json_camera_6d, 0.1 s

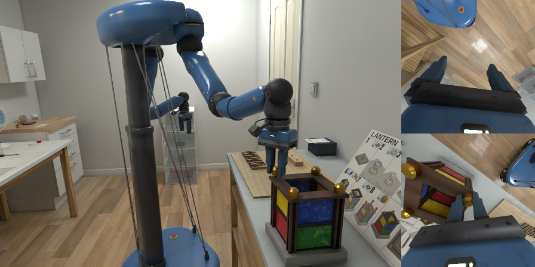R 218 105 778, 4 97 24, -71 -14 69, 24. L -102 -20 1809, 5 97 24, -51 -18 84, 94. Base. Camera 512, -5 -97 -24
{"right": {"position": [0.218, 0.105, 0.778], "rotation": [-0.707, 0.198, -0.679, -0.706, -0.142, 0.694], "gripper": 0.024}, "left": {"position": [-0.102, -0.020, 1.809], "rotation": [-0.856, 0.163, -0.490, -0.514, -0.182, 0.838], "gripper": 0.094}, "base": [0.000, 0.000, 0.000]}

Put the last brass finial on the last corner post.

{"right": {"position": [0.218, 0.111, 0.780], "rotation": [-0.708, 0.198, -0.678, -0.705, -0.141, 0.695], "gripper": 0.000}, "left": {"position": [-0.102, -0.020, 1.809], "rotation": [-0.856, 0.163, -0.490, -0.514, -0.182, 0.838], "gripper": 0.094}, "base": [0.000, 0.000, 0.000]}
